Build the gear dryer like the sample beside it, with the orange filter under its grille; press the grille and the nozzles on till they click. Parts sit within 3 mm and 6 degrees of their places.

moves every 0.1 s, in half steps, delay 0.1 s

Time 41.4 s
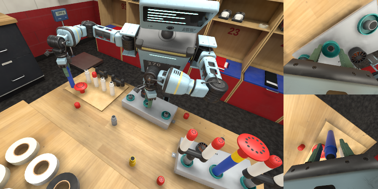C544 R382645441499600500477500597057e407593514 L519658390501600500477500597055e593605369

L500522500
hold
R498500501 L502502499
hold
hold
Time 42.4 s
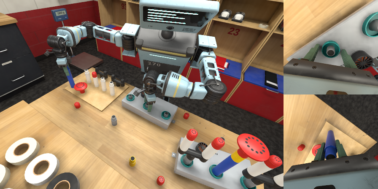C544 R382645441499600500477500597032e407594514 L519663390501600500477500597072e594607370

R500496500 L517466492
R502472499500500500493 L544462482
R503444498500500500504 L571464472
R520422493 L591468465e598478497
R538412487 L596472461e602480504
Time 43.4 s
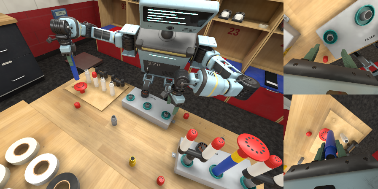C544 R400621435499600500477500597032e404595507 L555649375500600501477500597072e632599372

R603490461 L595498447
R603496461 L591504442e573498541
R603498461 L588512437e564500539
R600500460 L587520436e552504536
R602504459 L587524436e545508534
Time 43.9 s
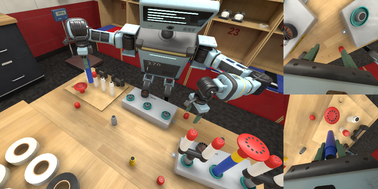C544 R428618425499600500477500597032e401595490 L580649360500600501477499597072e654599383

R601506458499500498500e503496403 L588522437e543506535
R599508456e511494397 L590522443500500500500e535506531
R599506456e520486396 L593518444e531502529
R602508456e523472400 L591516448
R601508458e533464403 L578512457
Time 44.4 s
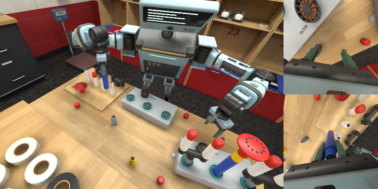C544 R455620414499600500477500597032e403594462 L604655344500600501477499597072e664601392

R601506458e543468403 L559510469e510494510
R602506459e550464406 L536506481e509504508
R600504460e558468410 L517502492e501512502
R601502462e564474412 Le501504502
R601504462e571482415
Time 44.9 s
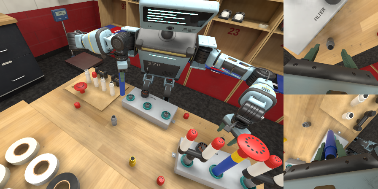C544 R482621403499600500477500597032e415585436 L618657336500600501477499597072e668602395

R601504462e579486419
R600500463e581488428 L499500498
R585500470e571488445
R565500477
R538500487
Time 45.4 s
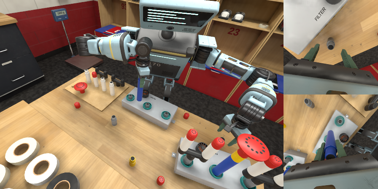C544 R508622393499600500477500597032e436581416 L618658336500600501477499597072e668602395

R516500495
hold
hold
R500498500
hold
hold
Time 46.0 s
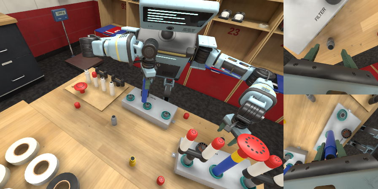C544 R514622392500600500477500597032e440580413 L618657336500600501477499597072e668602395

hold
R521506494500498500500 L501524502500500500485
R537512490 L501550502
R532518489 L502564499
R515520494499500498500 L502562499
R504530499 L498548501
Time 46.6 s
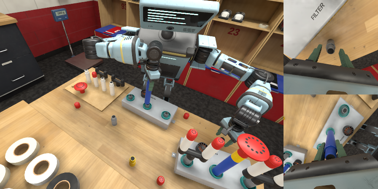C544 R519624390499600500476500597032e445581410 L618666336500600501477499597057e667604395

R500538500 L498528501
R500532500 L500512500
R500520500
R500510500
hold
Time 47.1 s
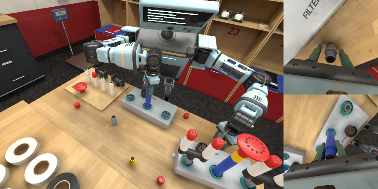C544 R520632390500600500476501597032e445585409 L618673336500600501477499597057e667607395

hold
R500502500500500500525 L500500500500500500469
R500500500
hold
R500492500
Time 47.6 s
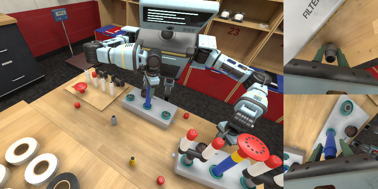C544 R520632390500600500476501597057e445585409 L618673336500600501477499597032e667607395

R500472500
R500446500 L499498498
R497418500 L491486502500502500493
R490406497e505442514 L479472508500506500504
R474424489e491440524 L453464520500510500500
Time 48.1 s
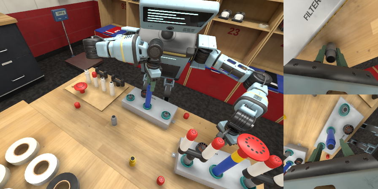C544 R519619389500600499476501597057e446580410 L617671337500600501478499598032e667607395

R454458479e474460529 L430462530500514500500
R432498469e457498527 L416462535502516499500
R416530460e446528525 L412462536502518499500
R412554458e446540525 L412462536500518500500
R417564459 L412464536501518502500e459486465
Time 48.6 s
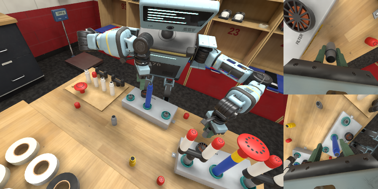C544 R503615382500600500476501597057e437574416 L597661345501600501492499600032e661604389

R423572463 L412464536501518502500
R427578465 L410466537500518500500
R433586467 L410470537500518500500
R440590470 L409470535500518500500
R444592472 L407474536501516502500e432486466
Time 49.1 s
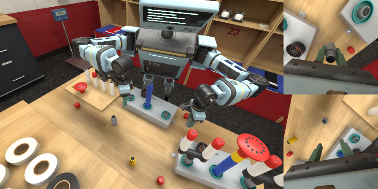C544 R483636372501600500476500597057e426587422 L573652355501600501509499600032e648601379

R446590471 L406480538501516502500e423486467
R452574476 L407486539500518500500e421490471
R461556481e493536508 L411490538500518500500e421494474
R476532488 L425494533500514500500
R489514496 L445498526500510500500
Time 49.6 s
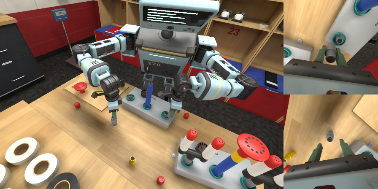C544 R471656366501600500476500597057e422598426 L548647365501600501525499597032e627598371

R498500497 L469496515
L486498508501504502500
hold
hold
hold
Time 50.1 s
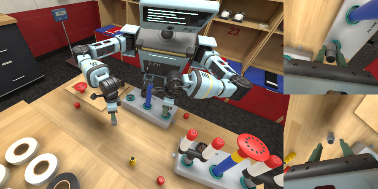C544 R470657365500600499476501597057e421600426 L542647368500600501529499596032e619598369

L500500500
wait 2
R500526500501502502500 L516508515498500501500
R500550500 L531516529
R501564502 L527520523
R502562499 L513520510
R500550500 L502530503
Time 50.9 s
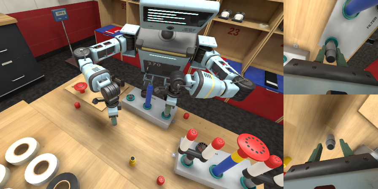C544 R470667365500600500477500597057e422604425 L547650372500600500529500596032e624600370

R500530500 L500538500
R500512500 L500532500
L500520500
hold
L500504500
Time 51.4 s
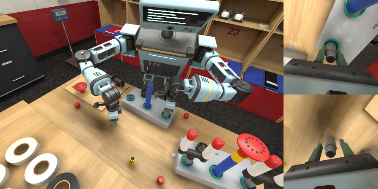C544 R470673365500600500477500597057e423608425 L547657372500600500529500596032e624605370

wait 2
R500500500502500499469 L500504500500500500525
L500502500
R500500500500500500500
L500494500
L501476502e497480500
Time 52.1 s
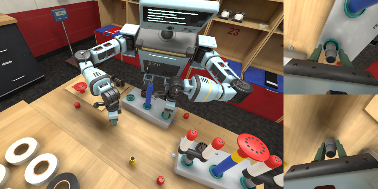C544 R470673365500600500477500597032e423608425 L547658372500600501529499596057e624605370

R500496500 L500452500
R503480510500500500493 L498428501
R508462524500500500504 L494414505500502500500
R516444548 L483418520500504500500
R525438571 L473436535500506500500
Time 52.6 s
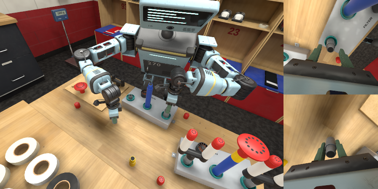C544 R471668368500600500477500597032e421606426 L546643373500600500530500595057e623597370

R532436581 L472460543500506497500e462468496
R539438583e483466520 L478476544500504497500
R546446585 L485488531500504500500
R549454586 L494496515
R542468576 L498502504
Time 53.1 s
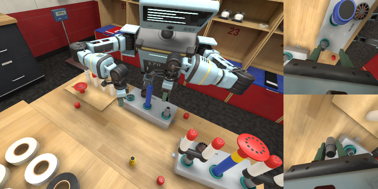C544 R480652389500600499477501597032e416598432 L540632382501600500534500594057e615589369

R530478560500500500500 L498500501
R517488537
R509494516
R504498505
hold
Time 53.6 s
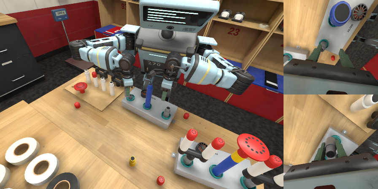C544 R487647402500600499477501597032e416596433 L540633383501600500534499594057e615589369

hold
hold
hold
R516508515
R530514527500498500500
R525518524e509504486
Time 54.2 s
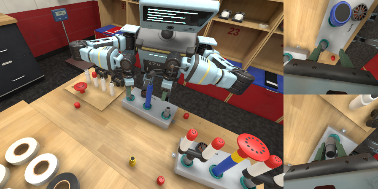C544 R489648404500600500477500597032e417596432 L540633383501600500534499594057e615589369

R511520512502500499500e504506495
R502528503e502512499
R500538500
R500534500
R500520500
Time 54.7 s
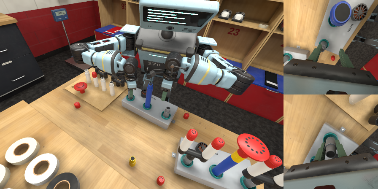C544 R492655407500600501476500597032e418599430 L540633383501600500534499594057e615590369

R500510500
hold
hold
R500502500500500500525
hold
R500500500
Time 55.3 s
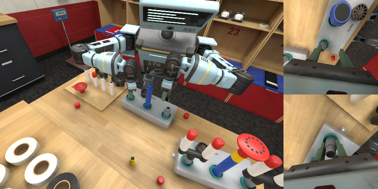C544 R492657407500600500476500597040e418600430 L540633383501600500534499594057e615590369

R500492500
R500470500
R500444500
R495424496500502500500
R486418488500506500500e499452508
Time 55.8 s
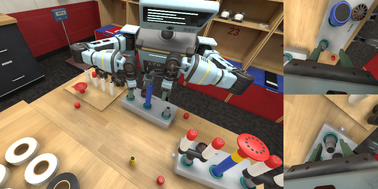C544 R492651407500600500476500597057e418597430 L540633383501600500534499594057e615590369

R471438467500508500500
R457470445500508500500
R452510426500508500500
R457536415500510500500
R470546425500510500500
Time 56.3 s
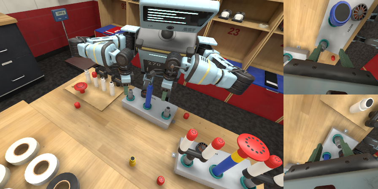C544 R483639395500600500483500598057e416592433 L540633383501600500534499594057e615589369

R482546446500508500500e511518484
R492532469498504501500e507510490
R498514487e504504495
Re502498499
hold
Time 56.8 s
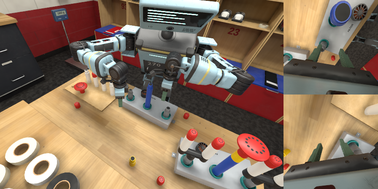C544 R479648383500600500488500599057e418596430 L540632383501600500534499594057e615590369

hold
R500502500
B500500501
B500500509
B502499524
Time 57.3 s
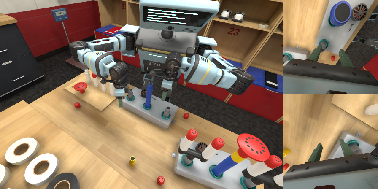C544 R479648383500600500488500599057e418596430 L540633383501600500534499594057e615590369

B504498540
B505497554
B505497563
R500500500 B505497567
B506497566
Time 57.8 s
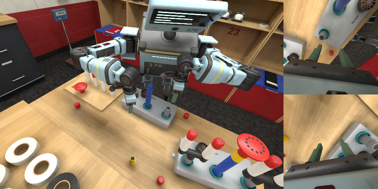C544 R495648371500600500473500596057e427596408 L555633381501600500519499598057e631590379

B506497561
B504498551
B503499537
B502499520
hold
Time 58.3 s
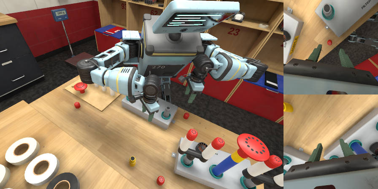C544 R518648360500600500453500589057e444596382 L575633382500600501498499600057e650590396

hold
hold
hold
hold
hold
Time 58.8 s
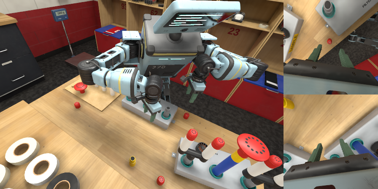C544 R519648360500600500453500588057e445596381 L576633382500600501497499600057e650590397

R492506479
R484510455
R475516433
R470520420
R467522412
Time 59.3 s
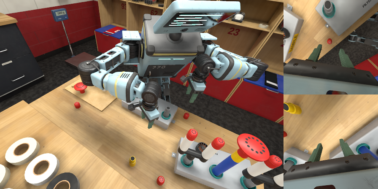C544 R515651349500600500453500588057e445597381 L576633382500600501497499600057e650590397

R466520411
R466518411
R466518411
R466518411
R466518413
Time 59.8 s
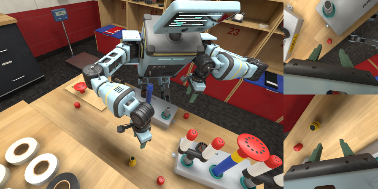C544 R506656324500600500453500588057e450600379 L576633382500600501497499600057e650590397

R472514429
R481510447
R489506468
R495504484
hold
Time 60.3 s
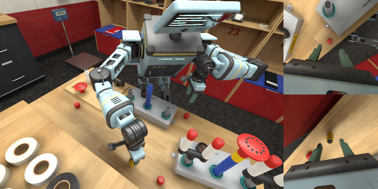C544 R500659310500600500453500588057e458602375 L576633382500600501497499600057e650590397

R500500500500498500500
hold
hold
R500524500
R499550498
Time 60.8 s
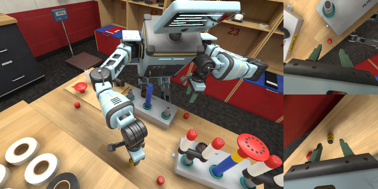C544 R500659309500600500452500588057e459602375 L576633382500600501497499600057e650590397

R499568498e506524501
R500564500
R501548502
R500528500
R502512499
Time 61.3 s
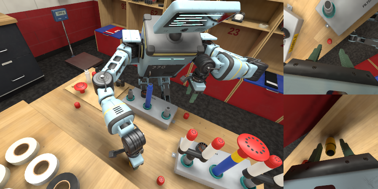C544 R500674309500600500452500588057e460608375 L576633382500600501497499600057e650590397

R502504499
R500500500
hold
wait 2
R500500500499500498469
hold
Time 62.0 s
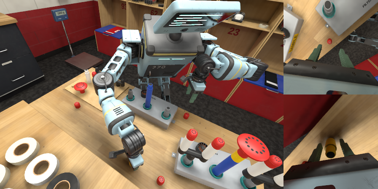C544 R500675309500600500452500588057e461609375 L576633382500600501497499600057e650590397

hold
hold
hold
hold
R501490504500500500493
R502472513500502500504
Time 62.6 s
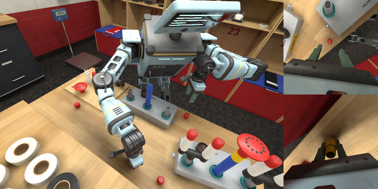C544 R500675309501600499452501588032e460609375 L576633382500600501497499600057e650590397

R507452530500504500500
R511438552501506502500
R514432569501506502500
R516430575500508500500
R514430576502508499500
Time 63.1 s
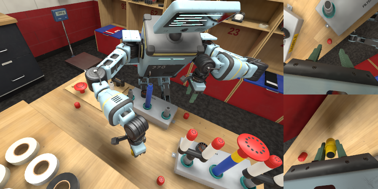C544 R502663320500600499455501589032e451603378 L576633382500600501497499600057e651590397

R514430576503508500500
R514430576503508500500
R514432576502508499500e473468517
R514432576502508499500e479464516
R514430576503508500500
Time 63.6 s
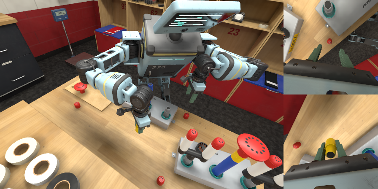C544 R506644340501600499462501592032e442595383 L576633382500600501497499600057e651590397

R516430575503508500500
R517432577502508499500
R518434578500508500500
R520436580501508502500
R522440580503508500500e508458504
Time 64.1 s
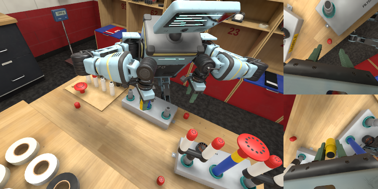C544 R510626361501600499469501595032e439587386 L576633382500600501497499600057e650590397

R528442581502508499500
R526448573502508499500
R521458559503506500500
R515474541
R508486521
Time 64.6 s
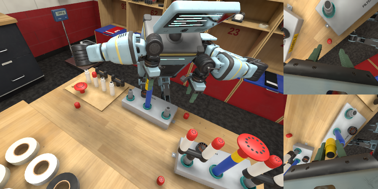C544 R516612380500600500476500597032e442577387 L576632382500600501497499600057e650590397

R503494508
hold
R503500500500502500500
hold
R500500500
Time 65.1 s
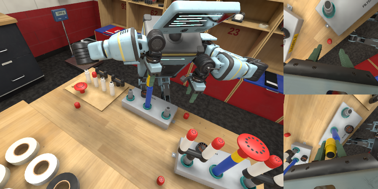C544 R517610383500600500476500597032e443575386 L576633382500600501497499600057e650590397

hold
hold
hold
R506506521499498498500
R510514537
R508518531
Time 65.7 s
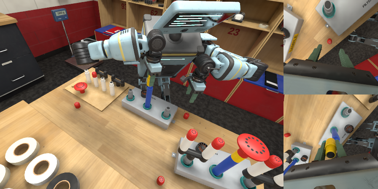C544 R518610385500600500476500597032e443575386 L576633382500600501497499600057e650590397

R506520515
R501530504
R500538500
R500532500
R500520500e496504501
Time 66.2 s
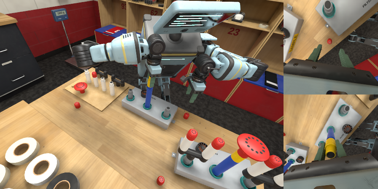C544 R519617389501600500476500597032e443578385 L576633382500600501497499600057e650590397

hold
R500504500
hold
hold
R500502500500500500525
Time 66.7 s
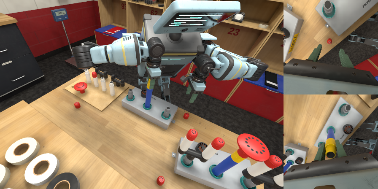C544 R519620390501600500476500597032e443578385 L576633382500600501497499600057e650590397

hold
R500500500
R500494500
R500472500
R500448500500502500500
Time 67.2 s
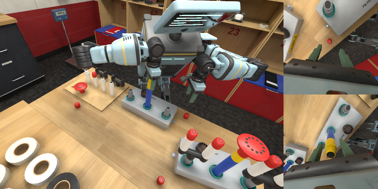C544 R519619390501600500476500597057e443578385 L576633382500600501497499600057e650590397

R502422496499506498500
R503410488500512497500
R503426468502518496500e509466508
R505454444502520496500
R510490420501524494500
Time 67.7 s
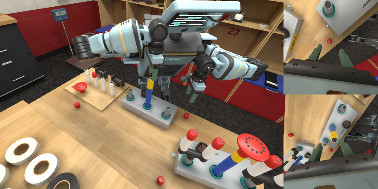C544 R520600384503600500486500599057e445570387 L576632383500600501497499600057e650590397

R513520403500528493500
R512540399500528493500
R512550402498528494500e511526484
R511556404498530494500e512522486
R510560406498530494500
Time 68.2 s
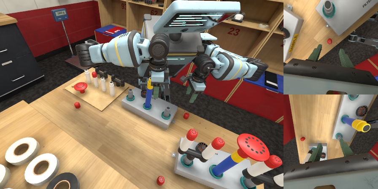C544 R523607359509600499512500599057e448575383 L576633382500600501497499600057e650590397

R506566408497528492500
R506568411497528492500
R504570412495530494500
R504572412495530494500
R504574415495528494500
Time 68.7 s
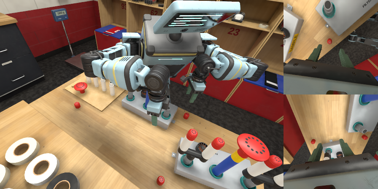C544 R525624335514599494538500593057e452583379 L576632382500600501497499600057e650590397

R505576416495528494500
R509578418495530494500
R514578418495530494500
R516576418494528495500
R519576418494528495500e560532483
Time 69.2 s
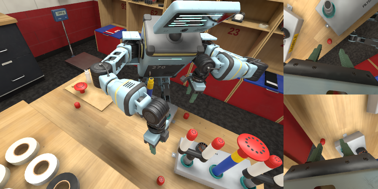C544 R527644313517598487561499579057e461594374 L576633382500600501497499600057e650590397

R522576419494530495500
R523572420494528495500
R520564433495524496500
R515546446496518498500
R509528468496510498500
